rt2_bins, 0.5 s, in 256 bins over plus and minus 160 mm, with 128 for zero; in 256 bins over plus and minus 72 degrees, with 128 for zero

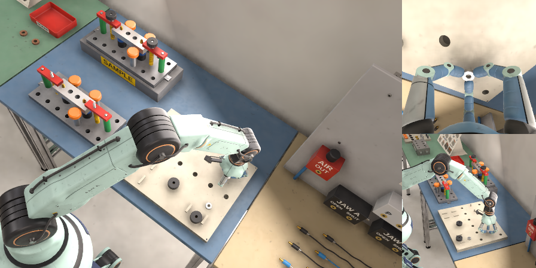R 500 -319 12, 1 -1 -100, 100 1 1, 19, tips 0 -18 132, 15 9 132, -15 8 132. Base. Camera -61 -377 1149, 48 18 -86, 57 -81 16

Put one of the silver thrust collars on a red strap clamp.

0 128 128 135 128 128 128 247 128 128 128 128 128 128 128 128 128 128 128 128
